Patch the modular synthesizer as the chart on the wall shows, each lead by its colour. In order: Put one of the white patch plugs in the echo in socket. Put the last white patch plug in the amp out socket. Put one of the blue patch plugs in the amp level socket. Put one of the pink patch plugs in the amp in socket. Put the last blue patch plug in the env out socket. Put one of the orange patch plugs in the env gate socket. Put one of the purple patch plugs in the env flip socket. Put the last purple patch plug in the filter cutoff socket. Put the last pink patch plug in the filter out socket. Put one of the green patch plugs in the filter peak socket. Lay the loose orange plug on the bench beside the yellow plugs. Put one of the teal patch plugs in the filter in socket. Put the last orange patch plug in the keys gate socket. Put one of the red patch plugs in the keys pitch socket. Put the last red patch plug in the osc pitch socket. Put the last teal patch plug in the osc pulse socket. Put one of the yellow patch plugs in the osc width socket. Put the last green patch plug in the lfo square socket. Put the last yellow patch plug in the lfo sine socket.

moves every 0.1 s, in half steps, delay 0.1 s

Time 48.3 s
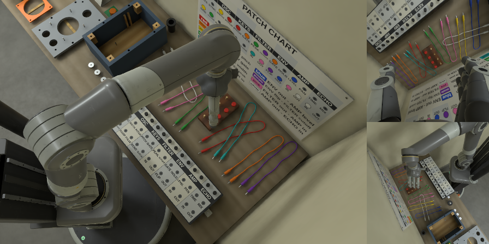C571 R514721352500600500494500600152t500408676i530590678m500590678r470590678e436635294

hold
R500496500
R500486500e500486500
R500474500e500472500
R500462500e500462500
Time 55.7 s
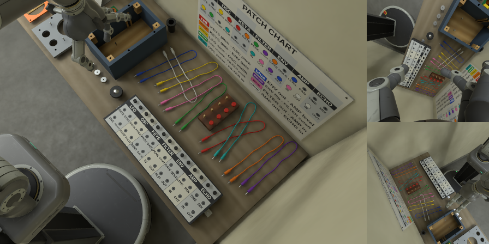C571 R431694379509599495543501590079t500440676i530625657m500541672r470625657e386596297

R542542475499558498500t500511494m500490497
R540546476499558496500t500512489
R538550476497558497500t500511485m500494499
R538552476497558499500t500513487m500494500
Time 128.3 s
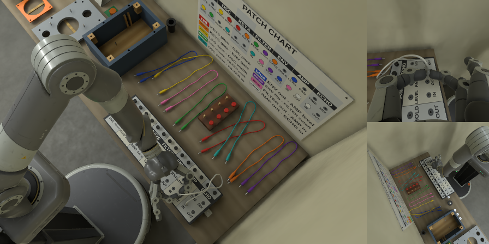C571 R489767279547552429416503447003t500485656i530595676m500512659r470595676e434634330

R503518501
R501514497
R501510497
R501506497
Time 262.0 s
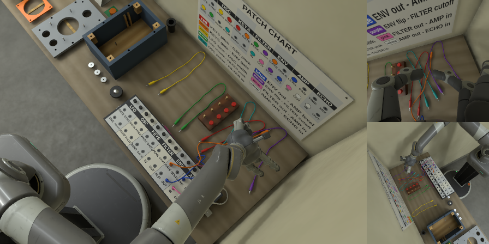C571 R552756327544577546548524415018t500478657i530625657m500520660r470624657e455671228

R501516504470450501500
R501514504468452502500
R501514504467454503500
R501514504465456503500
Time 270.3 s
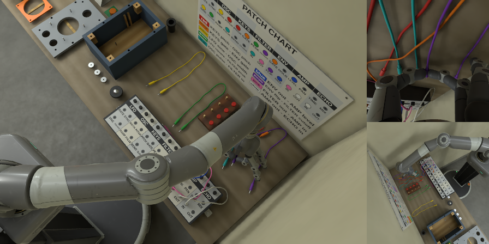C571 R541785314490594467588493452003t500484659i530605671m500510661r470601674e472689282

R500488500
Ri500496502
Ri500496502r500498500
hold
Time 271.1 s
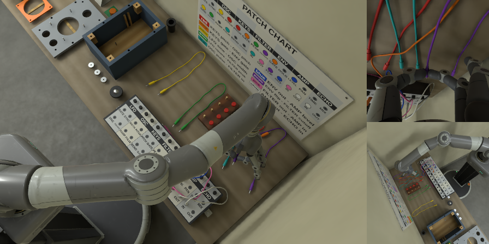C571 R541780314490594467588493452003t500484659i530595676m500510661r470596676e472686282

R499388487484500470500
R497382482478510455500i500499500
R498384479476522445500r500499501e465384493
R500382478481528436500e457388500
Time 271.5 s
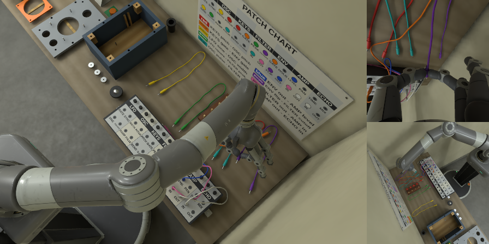C571 R541757311509589456582468452003t500484659i530595676m500510661r470596676e468664277

R501378476488530432500e446386504
R500374474497530428500e439392505
R500374474508530428500e434400503
R500376474517530429500e428406497
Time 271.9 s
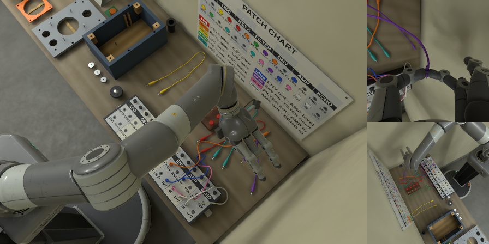C571 R542733306537574444549433444003t500484659i530595676m500510661r470595676e456639277

R502376471524528430500e426416493
R502376471533526431500e422422488
R502376473540524432500e418428488
R501374476547522434500e411434488
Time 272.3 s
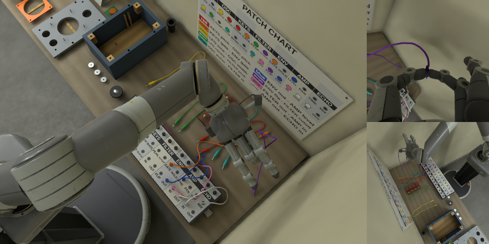C571 R543701300563553444488435425003t500484659i530595676m500510661r470595677e439619275

R501376480551518439500e410442491
R502378488549512446500e412450496
R500386496541508456500e423460501
R501414502525504471500
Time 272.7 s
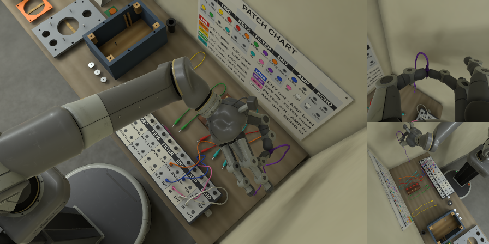C571 R544673295578540452456480412003t500484659i530595676m500510661r470595677e419605273

R503444507511502485500
R506474510504500494500
R509494512
R508500514
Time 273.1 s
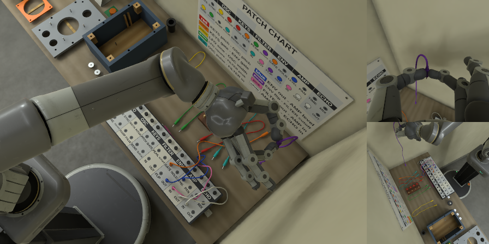C571 R544660297582534455453498412003t500484659i530595676m500510661r470595677e412602274

R507500519
R511500522
R511500522
R511502522
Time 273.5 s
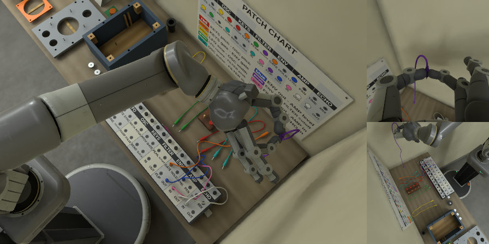C571 R546659301583534455453498412003t500484659i530595676m500510661r470595677e415603275

R511500522
R510500524
R510500524
R511500522
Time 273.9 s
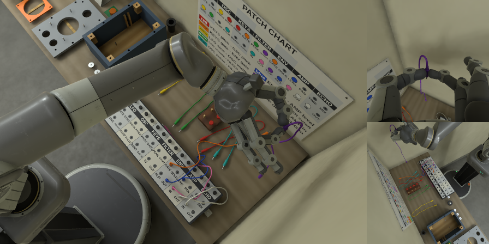C571 R548660306582534455453498412003t500484659i530595676m500510661r470595677e420606276

R509502518e522512500
R507512517
R505528513
R497562508
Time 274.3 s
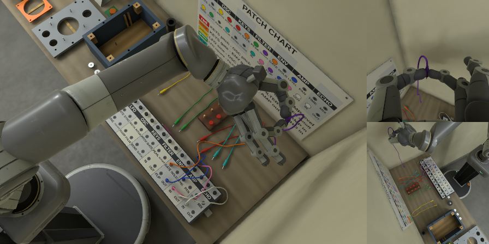C571 R550661310582534455453498412003t500484659i530595676m500510661r470595677e424608277

R480594504
R450622498e517510504
R416640490e512506504
R384646484e505502513
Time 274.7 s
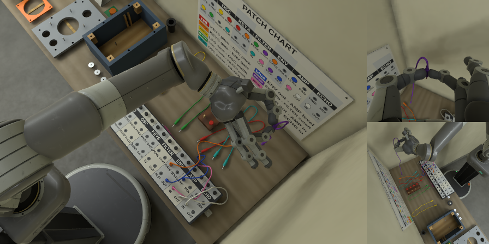C571 R545681311583534455453498412003t500484659i530595676m500510661r470595677e428611278

R361646480e507506523
R351646478e523518532
R351648478e545536547
R351648478e562558568
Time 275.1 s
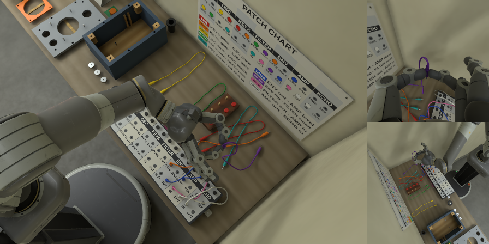C571 R516713307583534456454499411003t500484659i530595676m500510661r470595677e431612283

R354644479e569580593
R361630480e564594612
R379614484e548604621
R411602488e536604611
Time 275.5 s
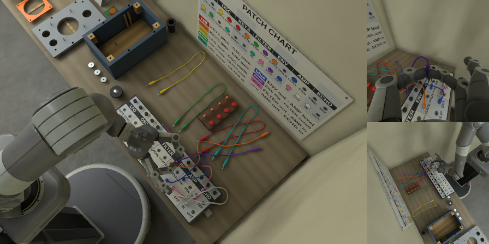C571 R484744302583534456454499411003t500484659i530595676m500510661r470595677e445629302

R442588491e526598587
R473564496e518572551
R491542499e511544523
R500520500
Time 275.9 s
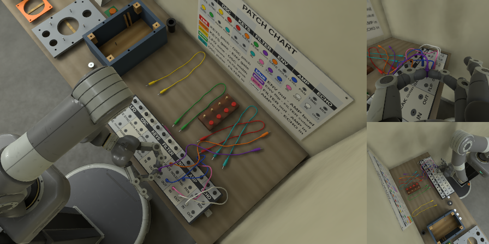C571 R470763300583534456453498412003t500484659i530595676m500510661r470595677e451650322

R500506500
hold
hold
R500502500
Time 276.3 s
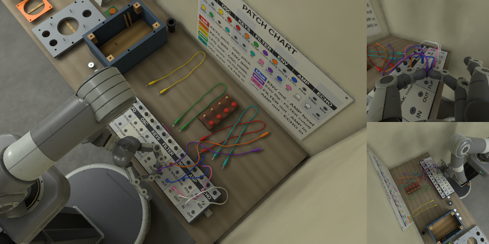C571 R470766300583534455453498412003t500484659i530595676m500510661r470595677e452652323

R497514499500502496500
R497526499500502494500
R501526502500500496500
R502518499e504524509
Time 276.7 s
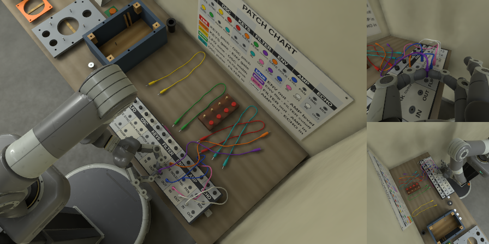C571 R470770300583532454452500412003t500484659i530595676m500510661r470595677e451656327

R501514497e508516499
R503512497e507512497
R502508499e504508499
R500504500e502506499
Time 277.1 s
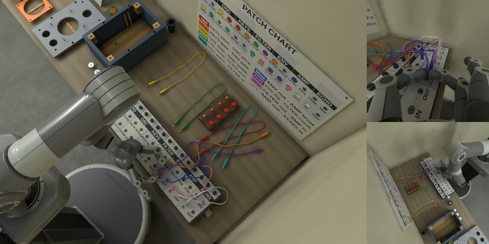C571 R470773300583531455452500412003t500484659i530595676m500510661r470595677e452661328

R500504500
R500506500
R500506500
R500504500501500502500
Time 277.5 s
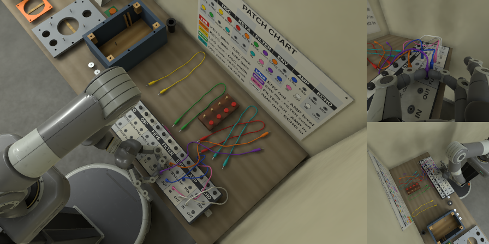C571 R470774300583532455452500412003t500484659i530595676m500510661r470595677e453661328

R500506500
R500508500
R500508500
R500510500
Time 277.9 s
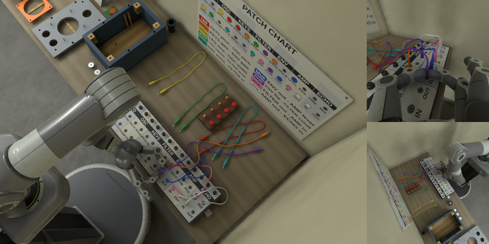C571 R470774300583532455452500412003t500484659i530595676m500510661r470595677e453662328

R500510500501500502500
hold
hold
R500500500
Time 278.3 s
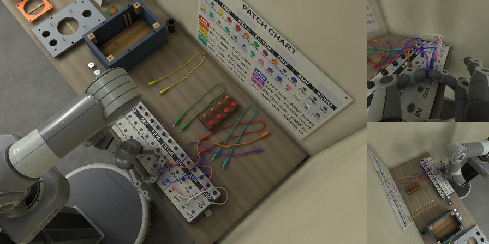C571 R470775300583533455452500412003t500484659i530595676m500510661r470595677e453662328

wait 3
Rt500517489m500474482
Rt500507496m500488494
Rt500499500m500501500
Rt500498500m500502500
Rt500497500m500504500
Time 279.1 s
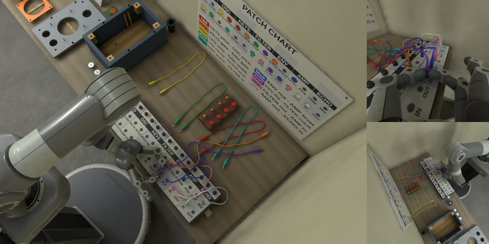C571 R470775300583533455452500412003t500484659i530595676m500510661r470595677e453662328

Rt500495500m500505500
Ri500512494m500505500r500512493
Rt500499499i500520489m500503499r500519490
Rt500501499r500523486
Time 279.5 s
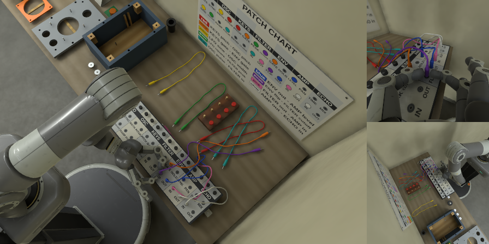C571 R470775300583533455452500412013t500480659i530601673m500516661r470601673e453662328

Ri500514490r500515489
Ri500512491
R504494499r500505496
R507488497502502499500i500506496r500508493
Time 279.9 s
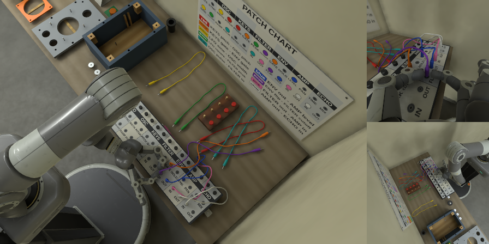C571 R470774300583533455452500412012t500481658i530621660m500516660r470616664e453662328

R509484494
R507482495
R506486498r500505496
Ri500502498
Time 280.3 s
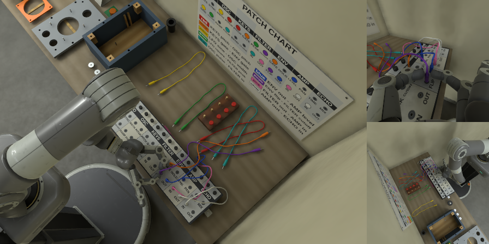C571 R472771299583533455451501413012t500481658i530623658m500516660r470621660e453658325

Ri500502498r500503498
hold
Rt500503500m500497500
Rt500505500i500502498m500495500
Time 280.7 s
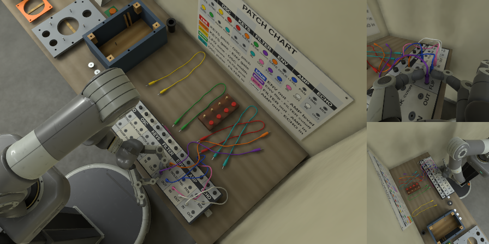C571 R472771299583533454451501413012t500481658i530623659m500516660r470624657e453657325

Rt500505500m500495500
Rt500504500m500495500
R500500500502500499500t500499500m500495500
Rt500504497i500501499m500491495r500499500
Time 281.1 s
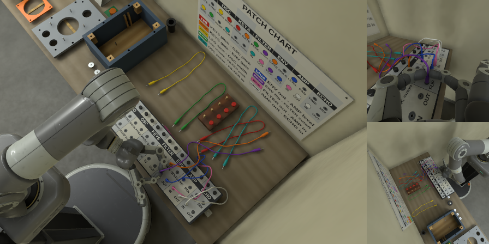C571 R472771299583533454451501413004t500485658i530622659m500512660r470624658e453657325

Rt500512492i500498501m500481487r500497503
Rt500519488i500495504m500473479r500494505
Ri500493505r500493506
R500504500i500495504m500474481r500492506e505508496
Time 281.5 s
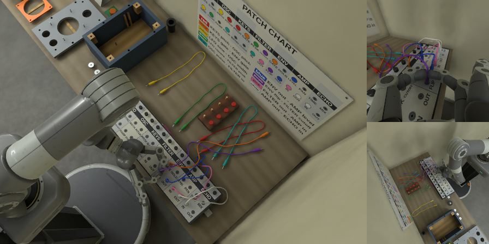C571 R472771299583533455451502413000t500487657i530615665m500509659r470618663e453657325

R500508500i500497502m500473481r500493505
R500512500i500499501r500495503
R500516500
R500518500i500498501
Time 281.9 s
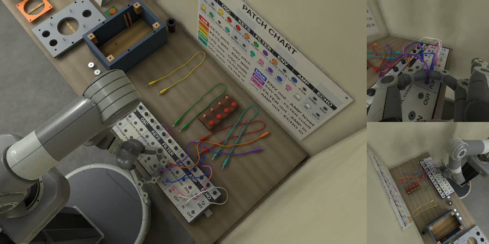C571 R472772299583533455451502413000t500487656i530609669m500510659r470605672e453658324

R500516500
R500518500
R500520500i500496502r500505497
hold
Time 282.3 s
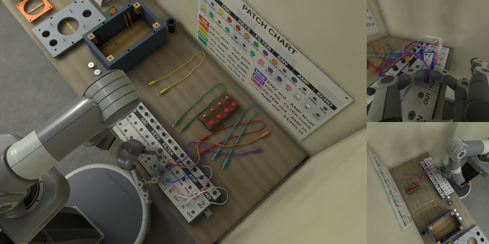C571 R472772299583533455452502413000t500487656i530607671m500510659r470603674e454659325

Ri500495503
R499514498i500495503
R499506498
R499506498
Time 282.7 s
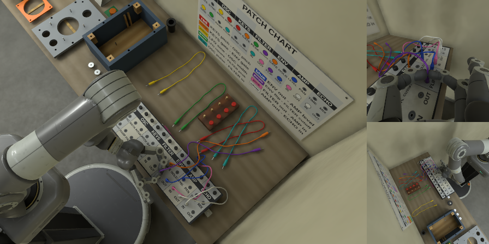C571 R472772299583534455451502413000t500487656i530601674m500510659r470607671e454658324

R500506500
Re502512506
hold
hold
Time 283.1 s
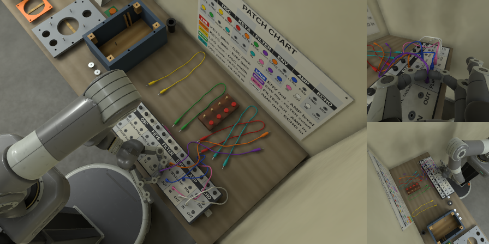C571 R472772299583533455451502413000t500487656i530600675m500510659r470607671e454658324

R500500500500500500500
hold
hold
hold
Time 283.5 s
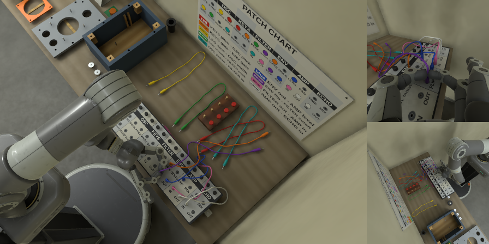C571 R472772299583534455451502413000t500487656i530600675m500510659r470607671e454658324

R500500500
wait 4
Rt500515491i500502499m500475483r500502499
Rt500507495i500511493m500487491r500505496
Rt500497500i500514491m500502499r500510493
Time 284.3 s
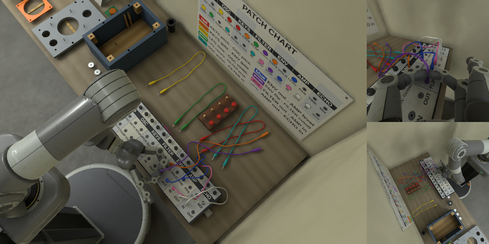C571 R472772299583533455451502413000t500487656i530600675m500510659r470608671e454658325

Rt500492502i500520486m500509501r500516487
Rt500492502m500509501r500511492
Rt500493501i500510491m500508501r500508493
Rt500497500m500503500r500503497
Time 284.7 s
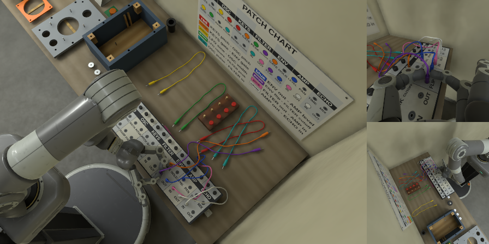C571 R472772299583533455451502413012t500481658i530620661m500517660r470622660e454658325

Rt500499500i500504496m500500501
R493498503t500501500m500499500r500503497
R478492511i500505496r500505496
R469478519i500505496
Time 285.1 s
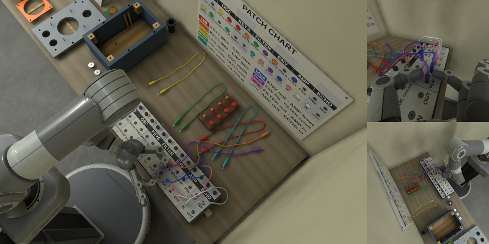C571 R472772299583533455451502413018t500478658i530621660m500519660r470621660e453658325

R467456524r500502498e470460516
R481430527500502500500i500501499e468430489
R508408531504506499500i500501499e466398453
R533402534516516498500e466386421
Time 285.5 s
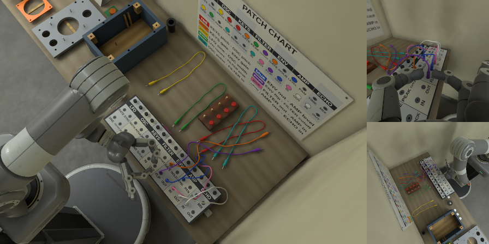C571 R465762304583534455451502413017t500479658i530624658m500519660r470625657e447648327

R552412538531528496500e468392403
R564422541539536495500e467412406
R569428544543538496500e465430417
R571430543543538496500e466444432
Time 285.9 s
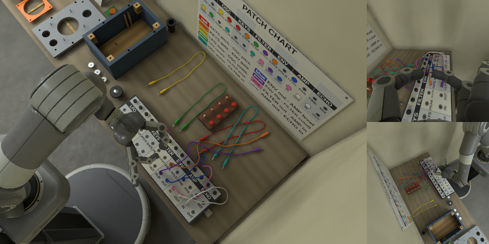C571 R475743313574542447436520426017t500479658i530623658m500519660r470625657e439625308

R572432540543538496500e471460445
R578444538543538496500e486478454
R584468533543538494500e507498465
R587498523543538494500e526516474
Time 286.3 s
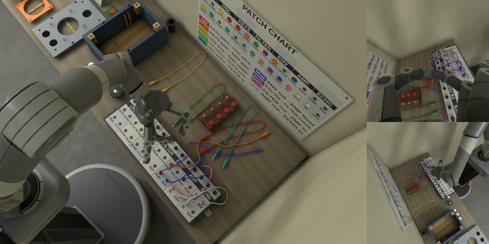C571 R491729322558559444419542460017t500479658i530623658m500519660r470625657e434616295

R582528510543536496500e537526474
R576548502543536496500e544534470
R569558496545538493500e545538467
R567562495545538493500
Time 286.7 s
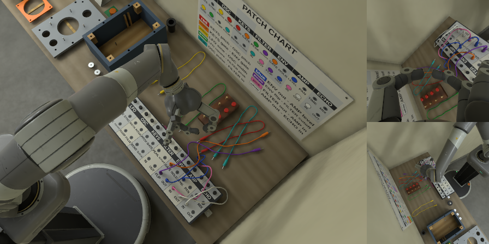C571 R509733326544575451414552501017t500479658i530623658m500519660r470625657e442622290

R565562496543536496500
R564562494543536496500
R564564494545536495500
R564564494545536495500e538550450
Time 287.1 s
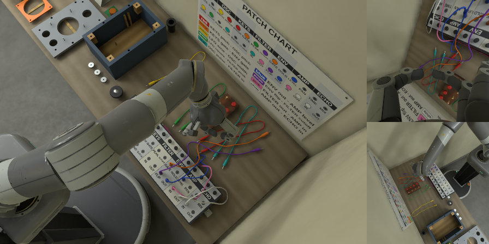C571 R524746325535587466423547543017t500479658i530623658m500519660r470625657e451631283

R564564494545536495500e536554449
R564566492545538495500e533556452
R562566494545538495500e531558453
R561566495545538495500
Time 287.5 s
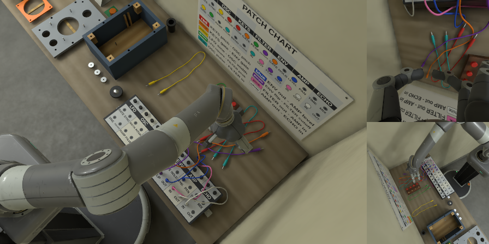C571 R539760324531594487443529577017t500479658i530623658m500519660r470625657e459643273

R561568495545538495500
R556562495541534494500
R544552497533528496500
R527538498525518497500
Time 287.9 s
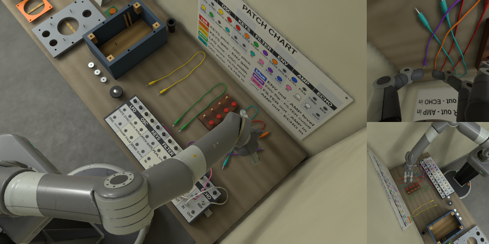C571 R553773324534594509469502595017t500479658i530623658m500519660r470625657e464656265

R509522501512508497500
hold
hold
hold
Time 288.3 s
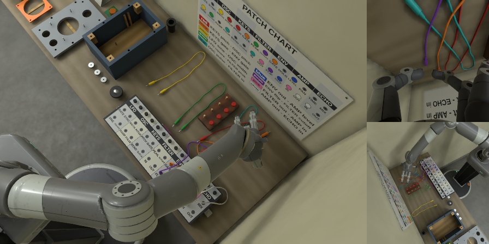C571 R557778324536592516478492597017t500479658i530623658m500519660r470625657e466661263

hold
hold
R498502501
R498502501
hold
